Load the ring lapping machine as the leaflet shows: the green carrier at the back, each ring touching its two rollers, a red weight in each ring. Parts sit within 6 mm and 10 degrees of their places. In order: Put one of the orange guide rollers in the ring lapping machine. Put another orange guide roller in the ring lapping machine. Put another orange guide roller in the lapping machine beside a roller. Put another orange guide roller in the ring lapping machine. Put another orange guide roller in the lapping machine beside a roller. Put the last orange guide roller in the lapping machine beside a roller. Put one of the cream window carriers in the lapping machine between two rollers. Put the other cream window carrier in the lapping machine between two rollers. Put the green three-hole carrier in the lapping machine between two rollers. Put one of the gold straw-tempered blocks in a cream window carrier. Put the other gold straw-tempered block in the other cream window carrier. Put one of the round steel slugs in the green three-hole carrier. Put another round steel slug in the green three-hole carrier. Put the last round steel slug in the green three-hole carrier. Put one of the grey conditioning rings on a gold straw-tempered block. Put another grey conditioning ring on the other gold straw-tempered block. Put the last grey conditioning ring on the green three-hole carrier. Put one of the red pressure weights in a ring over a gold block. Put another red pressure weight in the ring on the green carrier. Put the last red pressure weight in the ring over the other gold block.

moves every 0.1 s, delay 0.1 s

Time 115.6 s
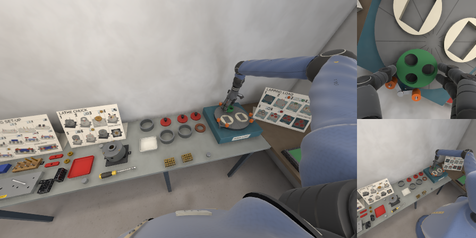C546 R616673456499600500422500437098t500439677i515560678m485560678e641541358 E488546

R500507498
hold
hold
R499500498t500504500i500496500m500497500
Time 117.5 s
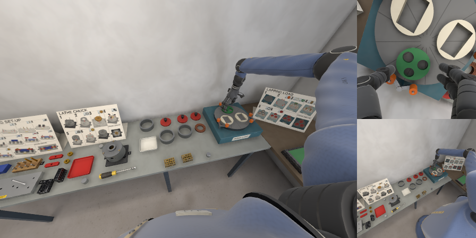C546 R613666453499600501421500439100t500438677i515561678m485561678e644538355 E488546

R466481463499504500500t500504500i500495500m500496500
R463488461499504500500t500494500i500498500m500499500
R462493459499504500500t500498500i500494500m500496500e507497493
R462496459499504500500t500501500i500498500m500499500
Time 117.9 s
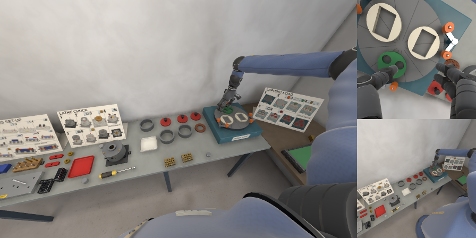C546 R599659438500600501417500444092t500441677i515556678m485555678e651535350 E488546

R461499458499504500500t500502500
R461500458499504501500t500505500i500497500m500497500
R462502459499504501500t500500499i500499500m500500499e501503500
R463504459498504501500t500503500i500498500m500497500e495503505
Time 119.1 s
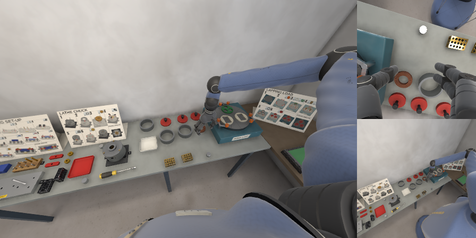C546 R550667385500600500408501460087t500444677i515554678m485554678e645538356 E488546

R464515460499504501500
R464516461500504500500
R465519462500504500500
R466522463499504501500e471520518
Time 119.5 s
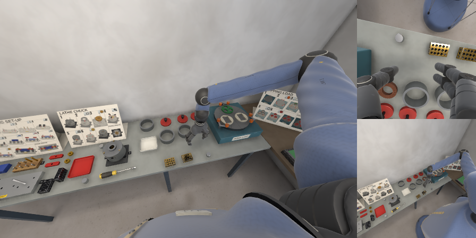C546 R534675368501600500406501466087t500444677i515554678m485554678e633543365 E488546

R468526465499504501500
R472527469500503501500
R479525477500502501500
R487520485500502500500
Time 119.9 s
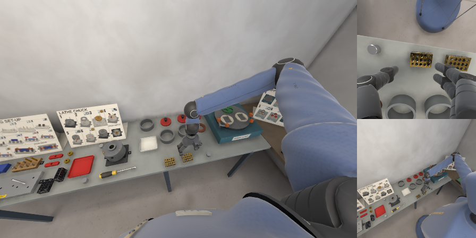C546 R521686354500600500404500471087t500444677i515554678m485554678e617553373 E488546

R494511492
hold
hold
hold
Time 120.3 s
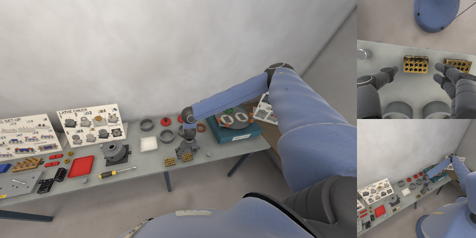C546 R519690351500600500404500473087t500444677i515554678m485554678e613558375 E488546

R500507499
R500515499e504510498
R500517499500499501500e504510497
R500515500
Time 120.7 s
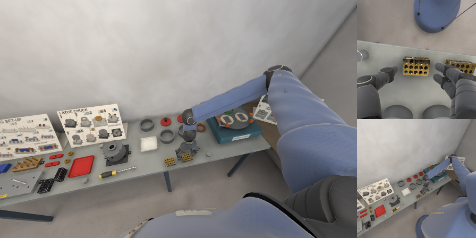C546 R519695351500600499404500472087t500444677i515554678m485554678e613561375 E488546

R500512499
R500508498
R499504498
hold
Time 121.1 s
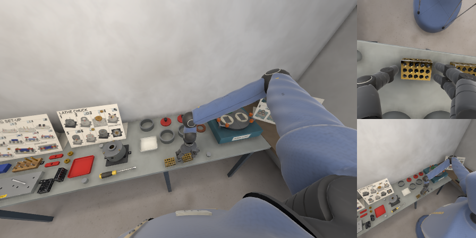C546 R520700351499600499404499472087t500444677i515554678m485554678e613564374 E488546

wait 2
Rt500505500i500495500m500495500
hold
Rt500505500i500495500m500495500
Rt500505500i500495500m500495500
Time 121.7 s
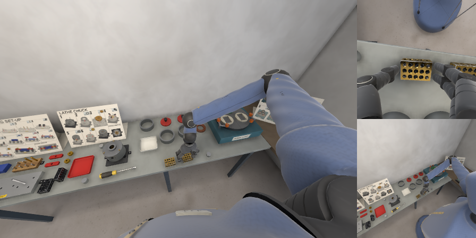C546 R519700351499600500404499472081t500448677i515551678m485551678e613565374 E488546

Rt500505500i500495500m500495500
Rt500499500i500495500m500495500
Rt500499500i500499500m500495500
Rt500509499i500494499m500494499
Rt500520497i500488498m500488498
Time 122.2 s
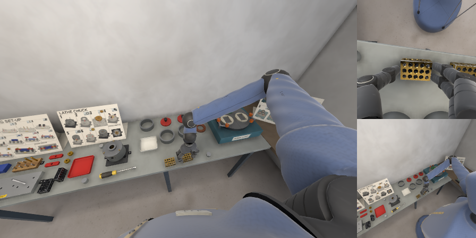C546 R519700351499600500404499472073t500450677i515546678m485546678e613565374 E488546

Rt500527495i500481497m500482497
hold
Rt500526495i500480497m500480497
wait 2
R500490499501499500500
R502480500501497500500
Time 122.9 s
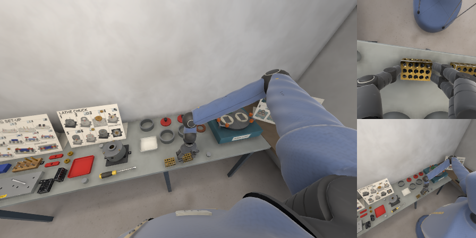C546 R519700351499600500404499472070t500452677i515545678m485545678e613565374 E488546

R508470505500494500500
R516463510500490499500e523471492
R525461516500487499500
R532464520500486499500e540470480
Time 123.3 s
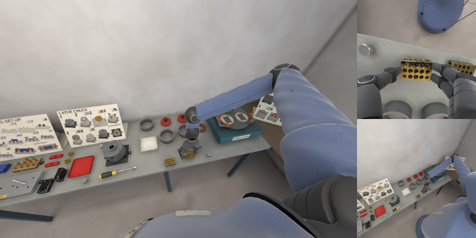C546 R524689354499600500407500463070t500453677i515545678m485545678e619556372 E488546

R537468523500486500500e545473475
R539471525500486499500e543477473
R540474526500486499500e542482471
R540475527500486499500e538483471
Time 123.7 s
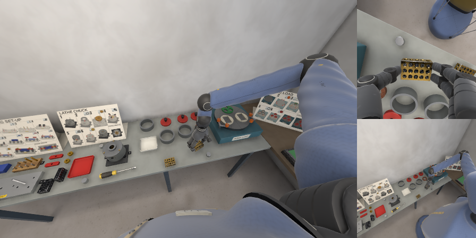C546 R539676364499600500417499444070t500453677i515545678m485545678e637544362 E488546

R541478527501486499500e534487471
R541480526501486499500e532489471
R542480527500486499500
R543481527500485499500
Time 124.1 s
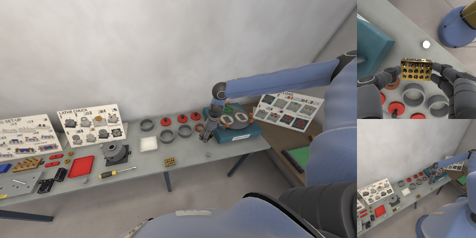C546 R557667376499600500432500427070t500453677i515545678m485545678e652538349 E488546

R543482528501486499500
R543484528501486499500e520495477
R543485528500486498500e515495482
R543486528501486499500e514496482
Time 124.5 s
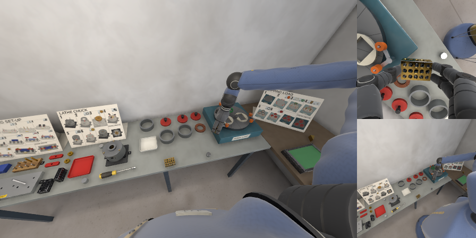C546 R577660389499600500450500413070t500453677i515545678m485545678e663535337 E488546

R543487528501486499500
R544488528501486499500
R543490528501486499500
R544492529501486499500
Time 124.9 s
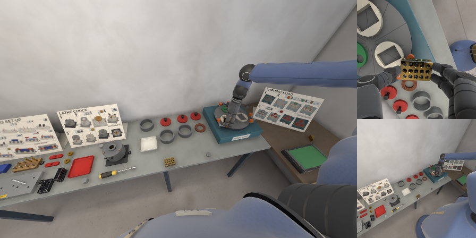C546 R597656402499600500470500405070t500453677i515545678m485545678e669534330 E488546

R544494529501485499500e501498498
R543496529501485499500e498497502
R543498529501486499500e496499505
R543503527501486498500
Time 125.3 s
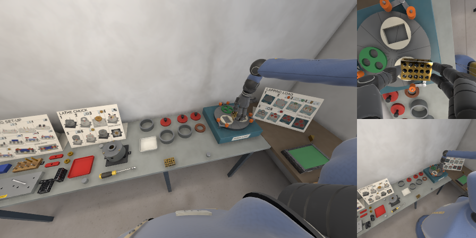C546 R616655415499600500493500400070t500453677i515545678m485545678e670534328 E488546

R540509526501487499500
R536514524501487499500
R526517517501489499500
R516515510501493499500
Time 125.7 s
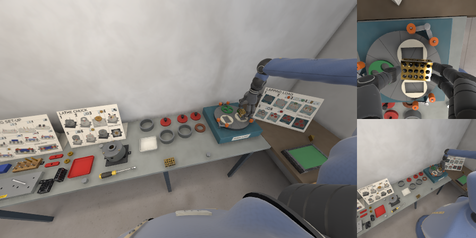C546 R635660427499600499514500401070t500453677i515545678m485545678e668535331 E488546

R506508504501497499500
hold
R498497498501500499500
hold
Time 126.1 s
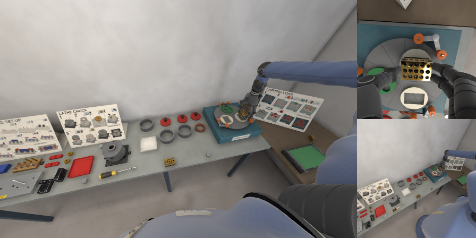C546 R639665430500600500520500402070t500453677i515545678m485545678e667536332 E488546

R499499499
R498506500
R497513500
R497513499
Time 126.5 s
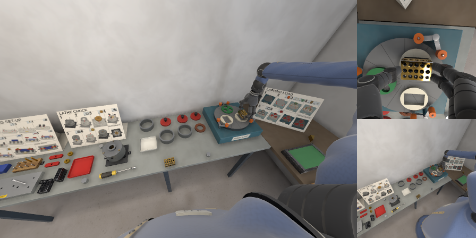C546 R639666431500600500520500402070t500453677i515545678m485545678e666537333 E488546

R498509498e498513504
R499507498
R500507498
R499503498
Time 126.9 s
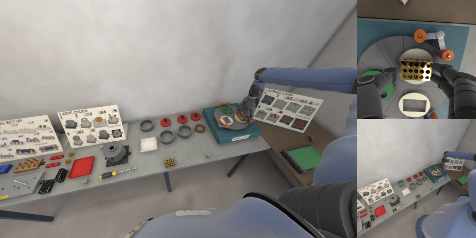C546 R639675430500600500520500402070t500453677i515545678m485545678e666543334 E488546

R499500499
hold
hold
Rt500519497i500485498m500485498
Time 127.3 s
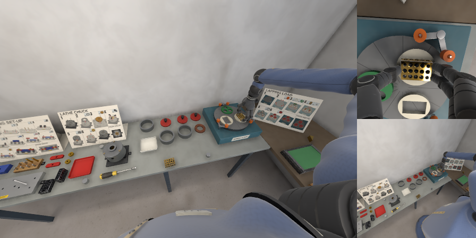C546 R639675431500600499520499402070t500453677i515545678m485545678e665543336 E488546

R500499498501500500500t500507500i500495500m500495500
Rt500499500i500501500m500501500
Rt500498500i500502500m500502500
R499498498t500497500i500503500m500503500
R499497498t500496500i500504500m500504500
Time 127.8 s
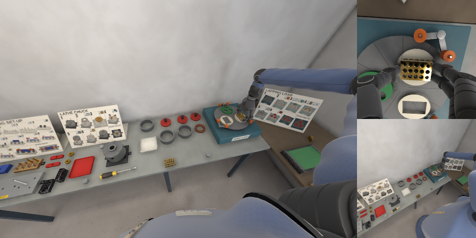C546 R639675431500600499520499402074t500450677i515547678m485547678e665543335 E488546

R499494498t500495500i500506500m500507500
R499489498t500497500
R499486499m500503500
R499486499
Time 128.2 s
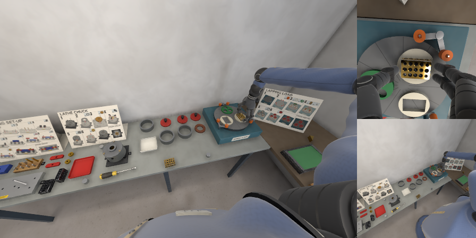C546 R639673430500600500520500402084t500446677i515552678m485553678e666543334 E488546

R499491499
hold
hold
R491491494t500504500i500496500m500496500
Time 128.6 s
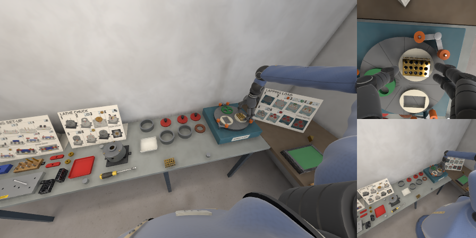C546 R639670431500600500520500402085t500446677i515553678m485553678e667542334 E488546

R481483488t500512500i500488500m500488500
R468484480t500506500i500495500m500495500
R458490474500499500500t500502500i500498500
R454495472t500502500i500499500m500499500e499498501
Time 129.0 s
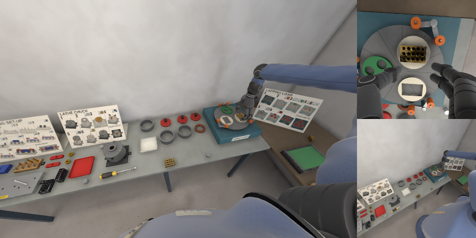C546 R628665425500600501521500402070t500453677i515546678m485546678e668541331 E488546

R453499472t500512498i500491499m500491499e497498504
R452501472t500503500i500497500m500497500e495500506
R452503471t500506499i500495500m500495500
R453503471499499501500t500497501i500500501m500500501
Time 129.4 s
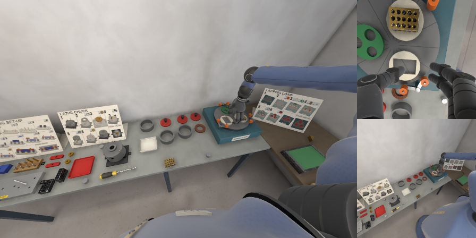C546 R608665413501600501521501402060t500459676i515541678m485541678e668538332 E488546

R453503472
R452505472i500501500
R451505471t500499500e487502516
R453505472e484501518
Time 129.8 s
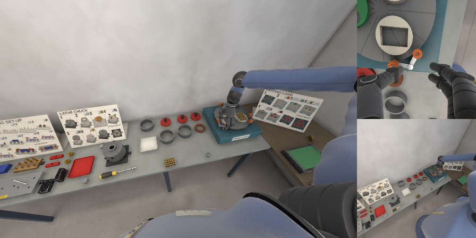C546 R587667401500600500522500402061t500458677i515541678m485541678e664540336 E488546

R453506472e483503519
R453508471500499501500e480507520
R453507472e478507521
R453508472e475508523
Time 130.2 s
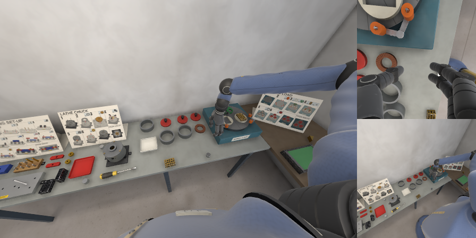C546 R567671389500600500523500403061t500457677i515542678m485541678e656542345 E488546

R452507471499499500500e472508525
R453507472e471506525
R453509472e468509524
R452508472500499501500e466510525
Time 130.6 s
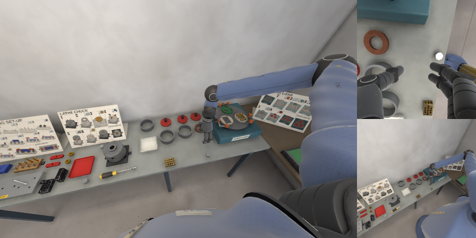C546 R546676377501600500523500403061t500457677i515542678m485541678e643545357 E488546

R454510471e465512524
R453508472
R453511471
R453510472
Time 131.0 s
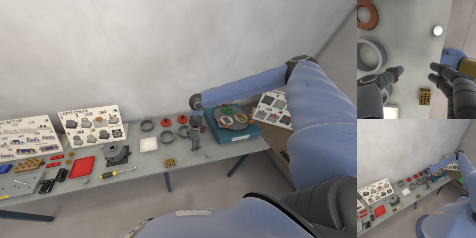C546 R526680365501600500524500403061t500457677i515542678m485541678e625549369 E488546

R454511472e454514520
R454512472500499501500e452513518
R454512473e451516515
R456513473
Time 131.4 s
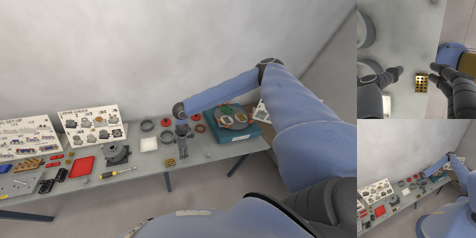C546 R506685353500600500525500403061t500457677i515542678m485541678e602555379 E488546

R458513475
R467512479500499500500
R477509486
R488505492
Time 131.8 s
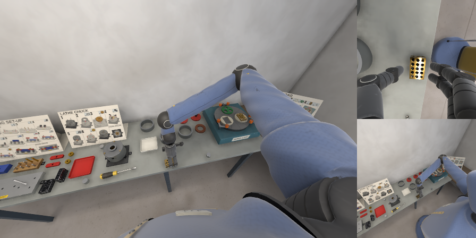C546 R490692344501600500526500403061t500457677i515542678m485541678e581563384 E488546

hold
hold
hold
hold
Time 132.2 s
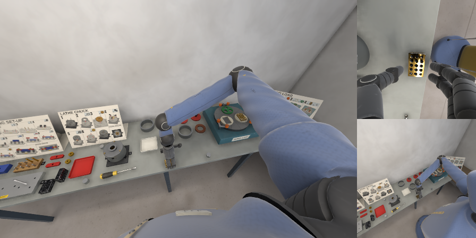C546 R488693343500600500526500403061t500457677i515542678m485541678e578565384 E488546

hold
hold
R499499499
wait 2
R499507499
R500515499
R500518499
